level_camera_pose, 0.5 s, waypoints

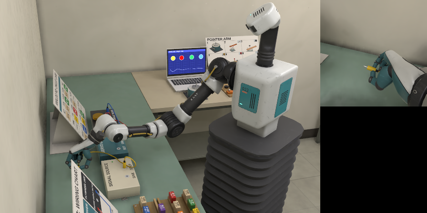R -306 913 1161, -5 92 -38, -100 -8 -6, 3, tips 18 34 106, 19 57 108, 7 45 64, -10 42 57, -22 41 52. Base. Camera 977, 2 46 89, 100 -4 0
R423728540495592462400492494003t500500500i500500500m500500500r500500500l500500500 B500500500

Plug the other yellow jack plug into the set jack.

R430716550477597502409479465000t501510495i502489495m500500499r499501499l500501499
